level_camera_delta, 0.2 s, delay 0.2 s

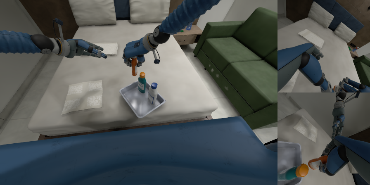R -32 491 622, 1 92 38, -99 -6 15, 33, tips 27 46 198, 36 104 200, 7 104 200, -22 98 194. L -258 414 646, 83 51 21, 40 -31 -86, 154, tips 26 17 196, 37 -167 199, 7 -168 200, -22 -169 194. Camera 734, 0 81 59, 100 0 0

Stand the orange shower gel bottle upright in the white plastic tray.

R472516387498497500485t502527492i500485496m501490497r500500500 L500500500500500500500
